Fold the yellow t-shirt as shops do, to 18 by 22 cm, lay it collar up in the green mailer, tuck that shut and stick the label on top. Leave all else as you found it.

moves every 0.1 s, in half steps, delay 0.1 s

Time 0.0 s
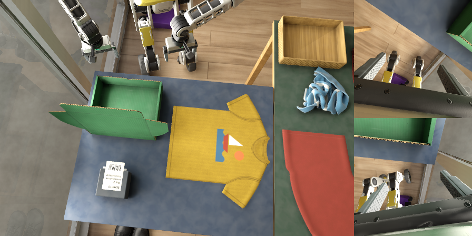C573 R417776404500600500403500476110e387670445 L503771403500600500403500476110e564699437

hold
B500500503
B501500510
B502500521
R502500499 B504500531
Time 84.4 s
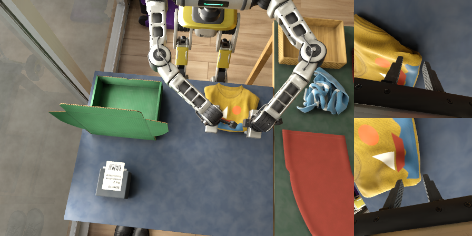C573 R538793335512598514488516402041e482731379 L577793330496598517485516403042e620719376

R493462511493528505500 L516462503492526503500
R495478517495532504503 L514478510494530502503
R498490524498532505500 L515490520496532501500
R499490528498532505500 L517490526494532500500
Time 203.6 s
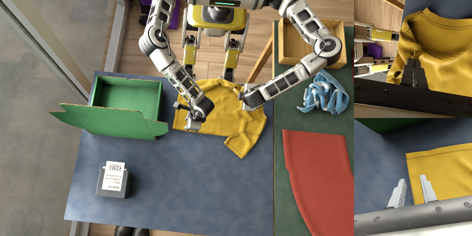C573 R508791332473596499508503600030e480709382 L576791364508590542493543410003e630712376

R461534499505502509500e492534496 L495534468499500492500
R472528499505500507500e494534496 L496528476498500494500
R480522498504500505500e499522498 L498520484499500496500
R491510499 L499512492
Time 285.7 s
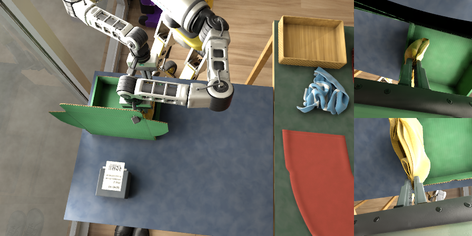C573 R471758368510596473401513509006e407710425 L468758336513599497401513509007e533702331

R500516500499500498500 L500516500499500498500
L500508500
R500502500
hold
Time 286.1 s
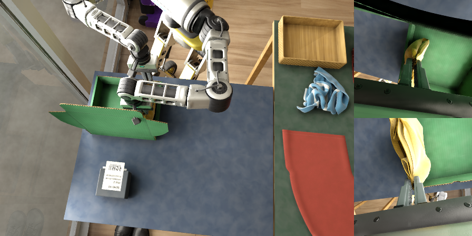C573 R471761368511596473401514509006e407712425 L468761336514599497401514509007e532704331

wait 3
R496502501 L496502501e494492502
R490506501499500498500 L490506501499500498500
R484510503501500496500 L484508502
R478512503501498496500 L480512503501498496500
R473510503499498496500 L473510503501498496500
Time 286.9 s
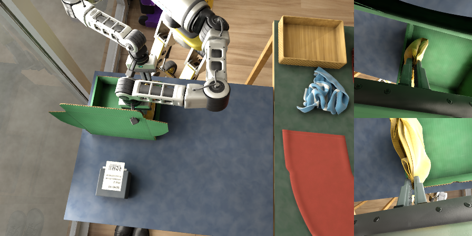C573 R469762369512595473402515509006e405714427 L466762336515599497402515509007e530703331

R469508502499500496500 L467510503498500494500
R465508504501500496500 L465508504498500494500
R465508504500500494500 L465510504
R467510503 L467510503501500496500
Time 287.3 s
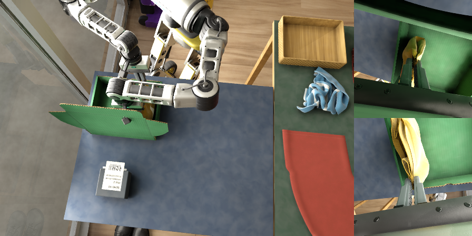C573 R463764369515595473402518509006e400717431 L460764337519598496402519509007e521703332

R467512503501500496500 L467510503
R466512501501500496500 L467512503499500496500
R468514500498500494500 L466514501499500496500
R469516502499500496500 L469516502498500494500
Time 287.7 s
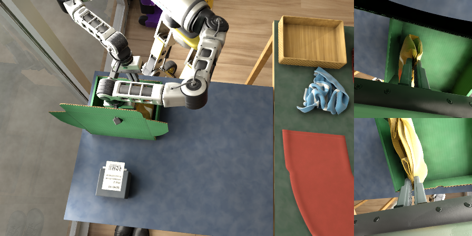C573 R456766370519594473403522509006e395720436 L453766337521598496403521509007e512705334

R470518504501500496500 L471518502
R470518504501500496500 L471518502499500496500
R469520502501500496500 L471520502501500496500
R471520502499500496500 L472520504501500496500
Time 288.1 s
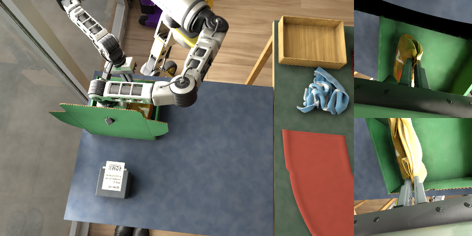C573 R449770370522594472404525509006e392724442 L446770338524597496403525509007e504707336

R473520503498500494500 L472520504499500496500
R473520503 L473522503499500496500
R473522503501500496500 L473522503499500496500
R473524501501500496500 L473524501499500496500
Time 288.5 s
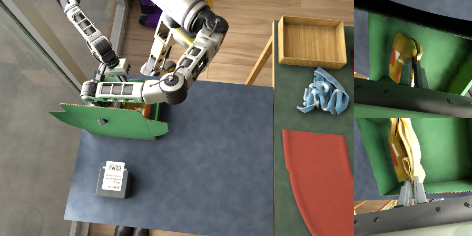C573 R443774371525593472404528509006e389727446 L440774339528596496404528509007e496710340

R473524501501500496500 L473524501499500496500
R473524503499500496500 L475524502501500496500
R478524503499500496500 L475524502500500494500
R477526502498500494500 L475526502
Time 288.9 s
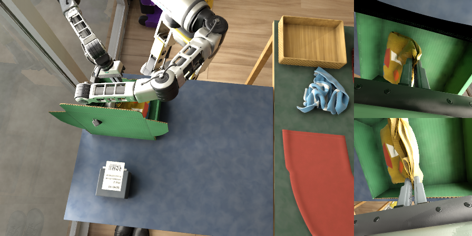C573 R437780371528592472405531509006e388731450 L434779339531595496405531509007e489714344

R477528502 L477528502499500496500
R477528502501500496500e496512514 L479528501499500496500
R480528503e497506510 L482528502499500496500
R482528502499500496500 L482530502
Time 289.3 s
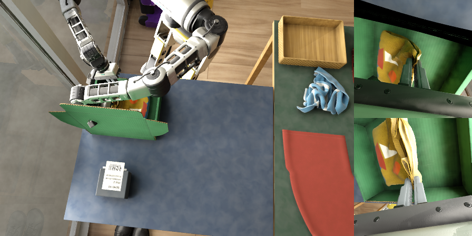C573 R433785372531591471406534509006e387734454 L429785339534594495406534508007e481720350

R484528502499500496500 L482530502499500498500
R484528502 L484526502499500496500
R485524501501500497500 L487524500
R492518501 L491518499
